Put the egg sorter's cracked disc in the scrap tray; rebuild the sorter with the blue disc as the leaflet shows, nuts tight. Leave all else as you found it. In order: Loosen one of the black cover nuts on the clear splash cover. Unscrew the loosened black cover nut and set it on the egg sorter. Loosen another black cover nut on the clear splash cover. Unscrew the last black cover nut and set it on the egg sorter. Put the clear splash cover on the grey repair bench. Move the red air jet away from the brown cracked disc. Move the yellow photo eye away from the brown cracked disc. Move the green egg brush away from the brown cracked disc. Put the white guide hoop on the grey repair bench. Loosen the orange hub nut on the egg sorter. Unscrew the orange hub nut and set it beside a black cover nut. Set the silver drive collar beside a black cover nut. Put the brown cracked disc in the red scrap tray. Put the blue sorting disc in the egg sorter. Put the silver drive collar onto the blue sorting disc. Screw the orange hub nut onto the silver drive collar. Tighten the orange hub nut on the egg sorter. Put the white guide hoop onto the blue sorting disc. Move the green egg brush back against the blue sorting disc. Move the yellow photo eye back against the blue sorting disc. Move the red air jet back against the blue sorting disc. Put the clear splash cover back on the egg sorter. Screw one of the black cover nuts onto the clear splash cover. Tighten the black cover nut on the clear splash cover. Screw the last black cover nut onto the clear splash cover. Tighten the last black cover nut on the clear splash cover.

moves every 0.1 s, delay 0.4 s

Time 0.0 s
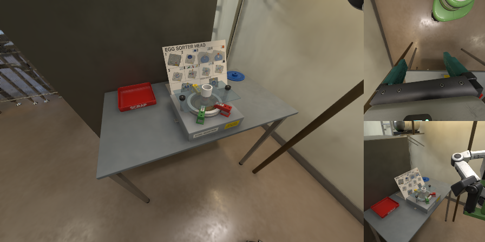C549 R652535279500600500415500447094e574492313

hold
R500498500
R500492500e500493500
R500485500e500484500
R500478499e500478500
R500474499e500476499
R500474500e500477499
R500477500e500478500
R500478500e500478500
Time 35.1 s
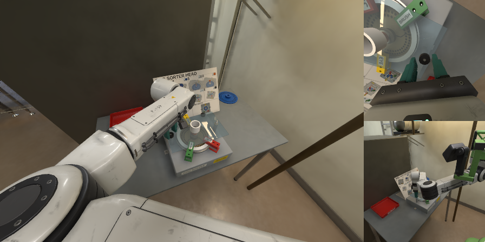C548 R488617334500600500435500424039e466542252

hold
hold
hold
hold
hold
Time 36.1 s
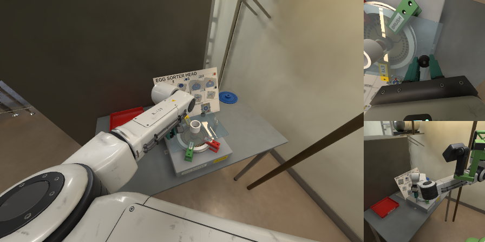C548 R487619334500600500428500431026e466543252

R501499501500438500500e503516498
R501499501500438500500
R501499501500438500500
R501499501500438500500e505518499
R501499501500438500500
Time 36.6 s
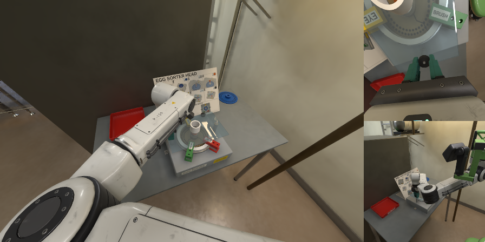C548 R487620333500600500528500404026e467549251

R501499501500438500500
R500499501500438499500
R500499502500437499500e509522501
R500499502500437500500
R500499502500438500500
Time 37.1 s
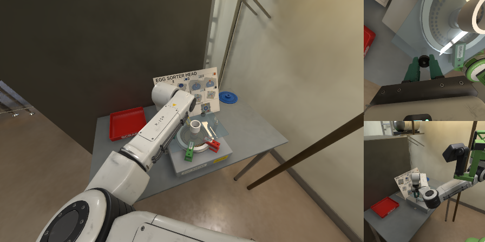C548 R488619333500600500599500483026e469558249

R500499502500438500500
R500499501500437500500
R499499501500441499513e513523503
R499500501500463499500
R499500501500485500500
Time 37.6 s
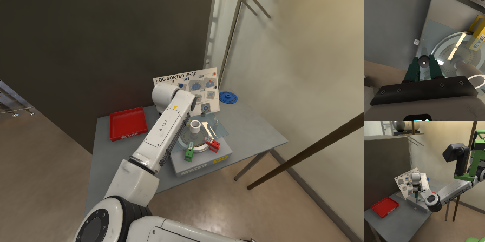C548 R488619333500600500558500581026e473568249

hold
hold
R501499500
hold
hold
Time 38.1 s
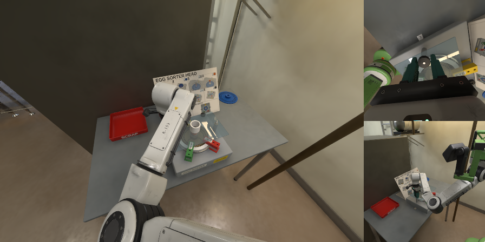C548 R487619334500600500494500600037e478576250

hold
R500499499500524500500
R500499499500548500500
R500500499500558500500
R500500500500558500500
R500499500501559500500
R500499500501559499500e492482499
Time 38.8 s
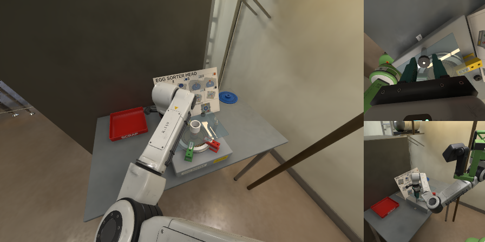C548 R488619334500600500517500599039e477575250

R500500499500559499500
R500500500500558500500
R500499500500558500500
R500499500500559500500e495485501
R500499500501559500500
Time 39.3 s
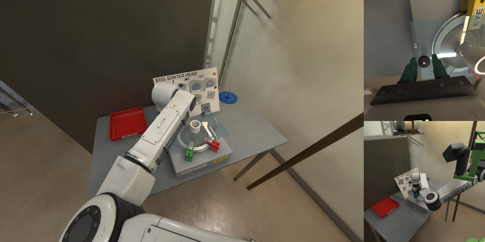C548 R488619334500600500595500532039e471564249

R501500500501559500500
R500499500500558500500
R500500500500559500500
R500499500500559500500e498488503
R500500499500559500500
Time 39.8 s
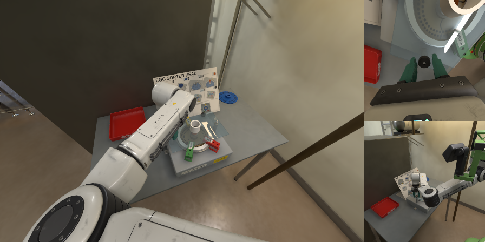C548 R488619334500600500574500432039e468555250

R501500500500558500500
R500499500500558500500
R500499500500559500500
R500499500500559500500e499490502
R500500500500559500500
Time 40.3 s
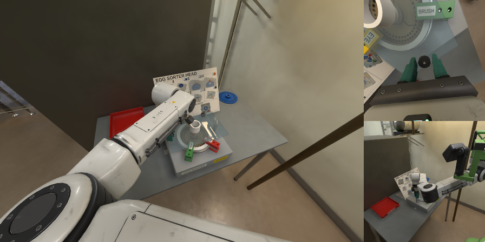C548 R487619333500600500476500403039e467547251

R500500500500555500460e500498501
R500500499500535500500
R500500499500513500500
R500499500
hold
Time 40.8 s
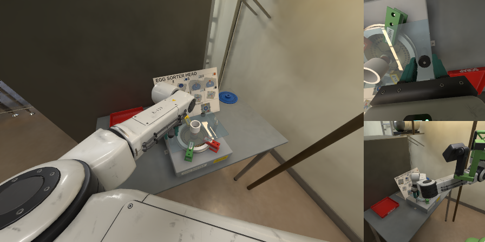C548 R488619334500600500403500474039e466540253

hold
hold
hold
R500499500500475500500
R500499500500450500500e501512497
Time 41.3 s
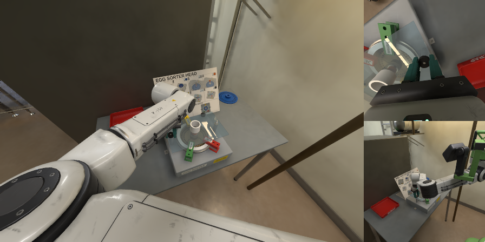C548 R488619334500600500400500495026e466540253

R500499500500439500500
R500499500500439500500
R500499500500439500500e502514497
R500499500500439500500
R500499500500438500500
R500499500500438499500e504517498
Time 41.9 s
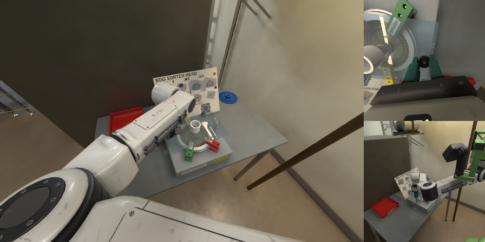C548 R488619334500600500426500433026e466544252

R500499500500438499500
R500499500500438499500
R500499500500439499500e505518498
R500499500500439499500
R500499500500438499500
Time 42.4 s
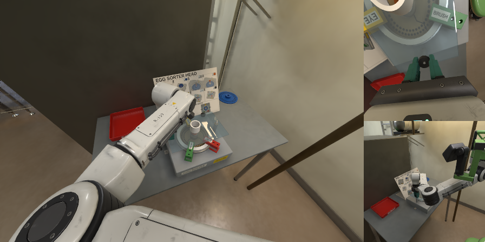C548 R488619334500600500528500404026e468552250

R500499500500438499500e507520499
R500499500500438499500
R500499500500438499500
R500499500500439499500e510521500
R500499500500439499500
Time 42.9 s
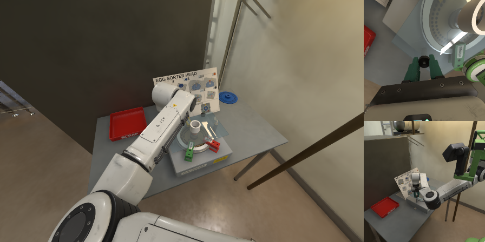C548 R488619334499600500599501484026e470561249

R500499500500438500500
R500499500500438500500
R500499500500439500500e515524503
R500499500500443500513
R500499500500463500500
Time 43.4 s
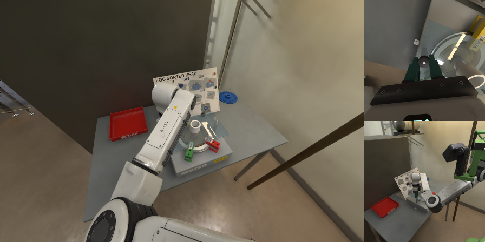C548 R488619333500600500558500582026e475572249

hold
R500499500500498500500
hold
hold
hold
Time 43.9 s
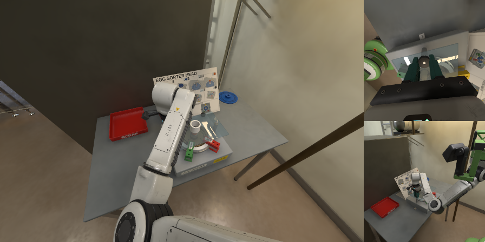C548 R488619334500600500473500596026e482582251

hold
R501500500500523500500e486479496
R501500500500545500500
R499499499500556500500
R501500500500558499500
R500499500501559500500
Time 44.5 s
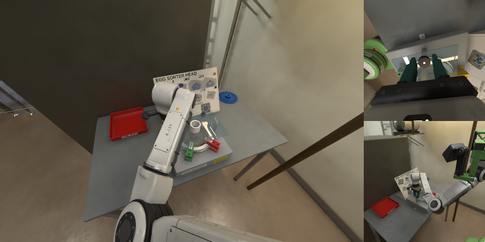C548 R488619334500600500473500596039e482582251

R500499500501559500500
R500499499500559500500
R499499500500558500500
R500499500500558500500e494484501
R500500500500559500500
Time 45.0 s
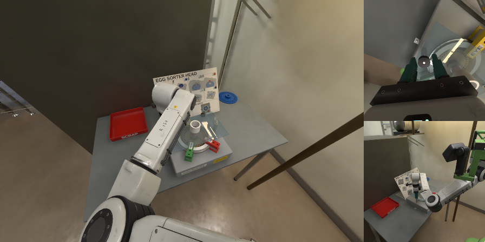C548 R488619334500600500563500578039e474569249

R500500500500559500500
R500499500500559500500
R500499500500559499500e496486501
R500499500500558499500
R500500500500558500500
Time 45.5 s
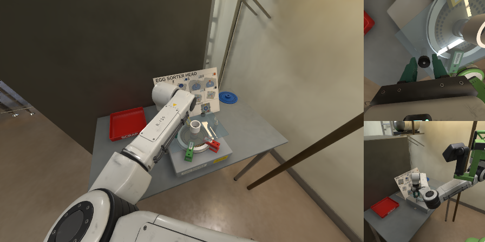C548 R488619334500600500598500482039e469559250

R500499500501559500500
R501500499500559500500
R500500500500559500500e498489501
R500499500500559500500
R500499500500558500500
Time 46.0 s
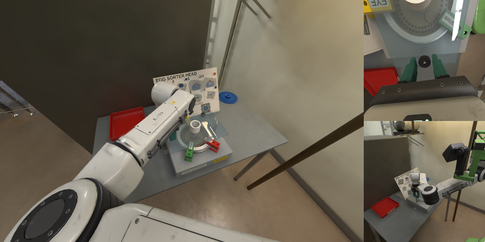C548 R487619334500600500532500405039e467550251

R500499500500558500500
R501500500500556500460
R500500500500538500500
hold
hold
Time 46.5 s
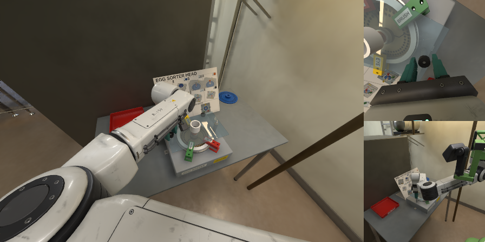C548 R488619334500600500432500427039e466542252

R500499500500500500500
hold
hold
hold
hold
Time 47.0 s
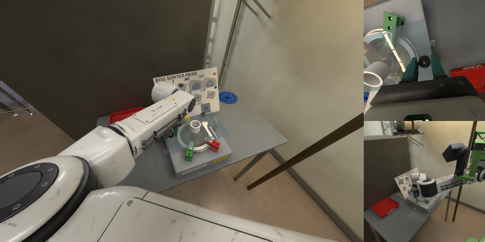C548 R488619334500600500404500473030e466539253

hold
R500499500500477500500e500507496
R500499500500454500500
R500499500500444500500
R500499500500444500500e501512496
R500499500500444500500
R501499500500444500500
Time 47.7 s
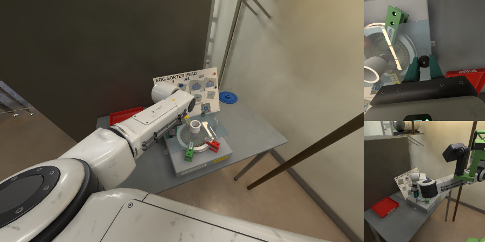C548 R488619334500600500412500453026e466540253

R501499500500444500500e502514497
R501499500500443500500
R501499500500443500500
R501499500500444500500e504516499
R500499500500444500500
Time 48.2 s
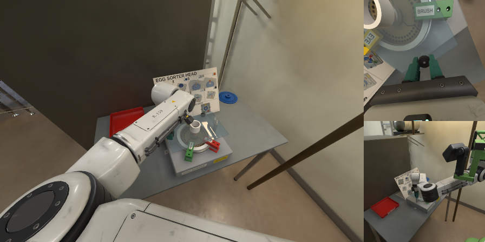C548 R488619334500600500494500400026e467546251

R500499500500444500500
R500499500500443500500
R500499501500443500500
R500499501500444500500e506518500
R500499501500444500500
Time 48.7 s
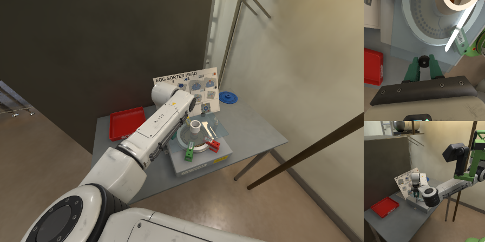C548 R488619333500600500583500444026e468554250

R500499500500443500500
R500499500500443500500
R500499500500444500500
R500499501500444500500e503506501
R500499500500443500500e501501501
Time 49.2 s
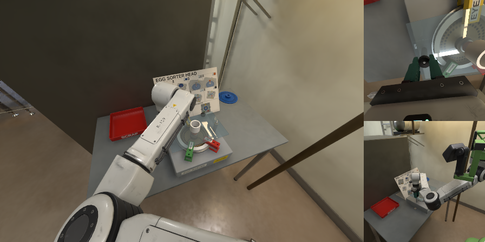C548 R488619333500600500591500542026e471563249

R500499500500443500500e499497501
R500499500499444499500
R500499500500448499513
R500499500500466500500
hold
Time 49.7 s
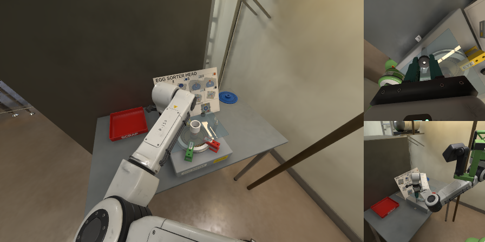C548 R488619334500600500511500599026e473568249

R500499500500498499500
hold
hold
hold
hold
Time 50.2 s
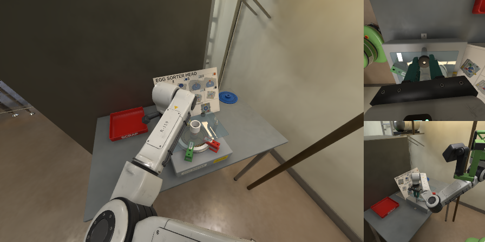C548 R488619334500600500452500588027e475572249

R500500500500523500500
R500500500500547500500
R500499500500557500500
R500499499500558500500
R501499499500558500500
R500499500501558500500
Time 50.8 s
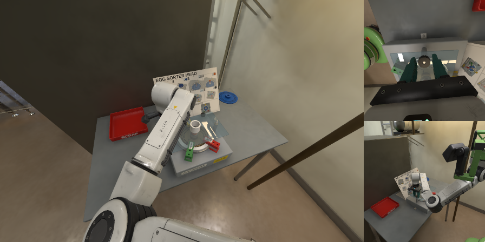C548 R488619334500600500463500593039e474570249

R500500500501558500500
R500500500500558500500
R501499500500558500500
R500499500500558500500e497488501
R500499500500558500500
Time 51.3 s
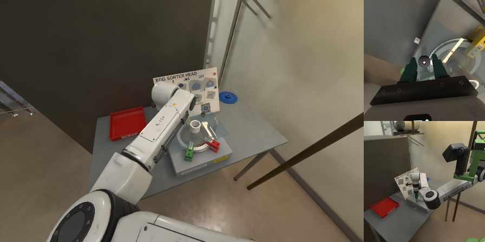C548 R488619334500600500562500578039e470559249

R500500500500558499500
R500500500500558499500
R500500500501558500500
R501499500501558500500
R500499500500558500500
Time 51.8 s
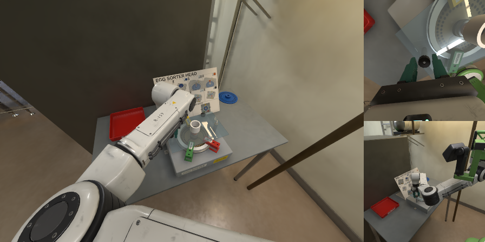C548 R488619334500600500599500484039e468551250

R500499500500558500500e499490503
R500499500500558500500
R500500499500558500500
R500500500500558500500e500497502
R500500500500557500500
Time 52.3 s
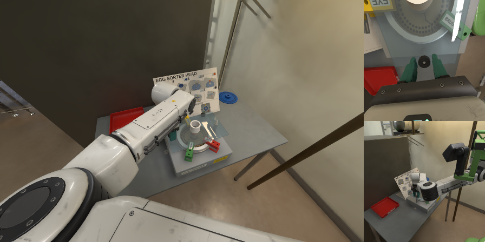C548 R488619334500600500534500406039e466543252

R500499500500557500500e500502499
R500499500500558500500
R501500499500558500500e500502499
R500499500500558500500
R500500500500554500460e500502499
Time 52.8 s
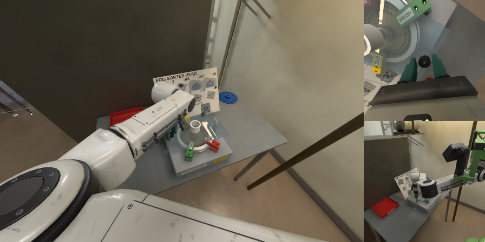C548 R488619334500600500435500424039e466540253

R500500500500535500500
hold
R500499500500502500500
hold
hold
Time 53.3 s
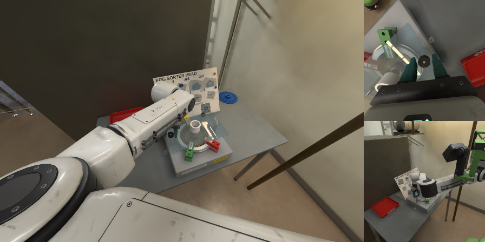C548 R488619334500600500401500517039e466540253

hold
hold
hold
hold
R500499500500476500500e500507496
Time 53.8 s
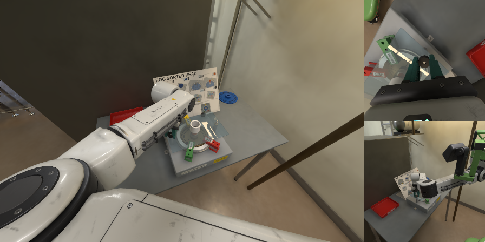C548 R488619334500600500404500528027e466540253

R500499500500452500500
R500499500500442500500
R500499500500441500500e502514497
R500499500500440500500
R500499500500441500500
R500499500500441500500e503516498
R500499500499441500500
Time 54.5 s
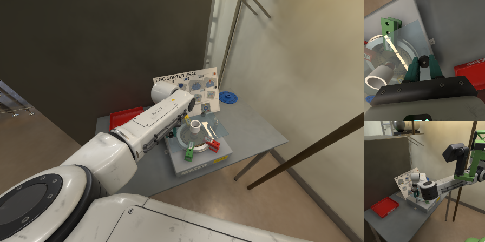C548 R488619334500600500403500474026e466543252

R500499500499440500500
R500499500499440500500
R500499500500441500500e505517499
R500499500500441500500
R500499500500441499500
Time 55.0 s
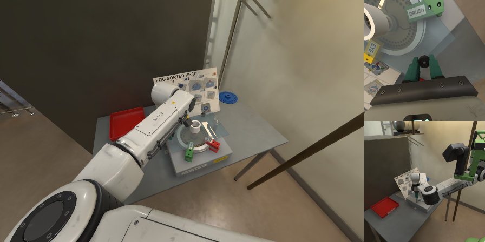C548 R488619334500600500477500403026e467552250

R500499500500441499500
R500499500500440499500e507520500
R500499500500440499500
R500499500500441499500
R500499500500441499500e511521502
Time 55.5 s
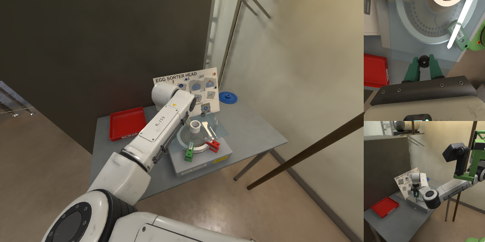C548 R488619333500600500575500434026e470560249

R500499500500441499500
R500499500500440499500
R500499500500440499500
R500499500500441500500
R500499500500441500500e516523505
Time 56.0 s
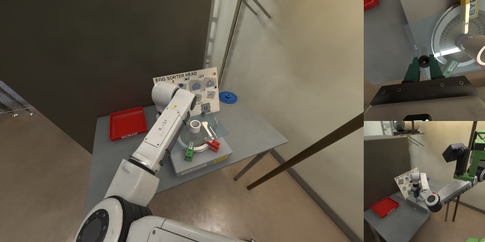C548 R488618333500600500594500535026e474570249

R500499500500445500500
R500497500500465500500e507509503
R500497500500486500500
R500497500e496494500
hold
